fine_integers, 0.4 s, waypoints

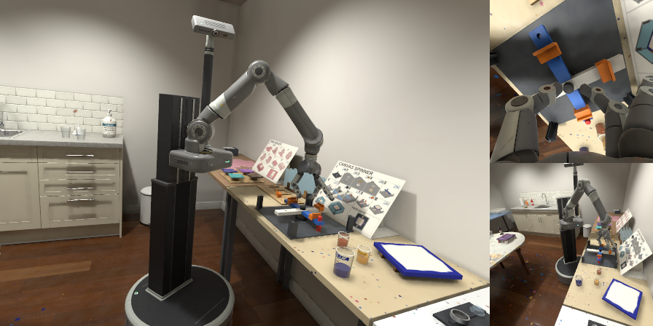R 547 234 122, 1 0 -100, 90 44 1, 31, tips 0 -28 176, 30 123 158, 0 26 178, -30 121 160. Base. Camera 961 -1027 516, -51 83 -20, 84 54 10
54731,23447,12196,16649,26599,59,3104,0,-2844,17557,3034,12328,15835,0,2590,17838,-3034,12146,15989,0,0,0

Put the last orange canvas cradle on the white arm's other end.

46326,31233,12156,22906,21397,37,3184,0,-2840,17559,3034,12517,15694,0,2542,17820,-3034,12472,15674,8,3,-6
